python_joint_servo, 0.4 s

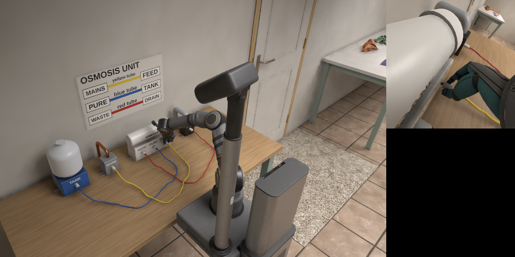R joints 37 59 52 82 94 -62 -40, 620 -100 48, 38 18 -91, 1 -98 -20, 5, tips 12 27 104, 13 53 106, 5 38 53. Torso joints 557. Base. Camera -494 698 1074, 62 -55 -56, -66 -75 2
arm.servo_j([0.651, 1.034, 0.909, 1.425, 1.640, -1.081, -0.704])
arm.gripper.move(0.005)
arm.move_thumb(0.012, 0.027, 0.104)
arm.move_index(0.013, 0.053, 0.106)
arm.move_middle(0.005, 0.038, 0.053)
torso.move(0.557)
base.move(0.000, 0.000, 0.000)

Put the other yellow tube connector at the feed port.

arm.servo_j([0.651, 1.035, 0.908, 1.424, 1.639, -1.081, -0.703])
arm.gripper.move(0.011)
arm.move_thumb(0.012, 0.023, 0.104)
arm.move_index(0.013, 0.055, 0.106)
arm.move_middle(0.005, 0.038, 0.055)
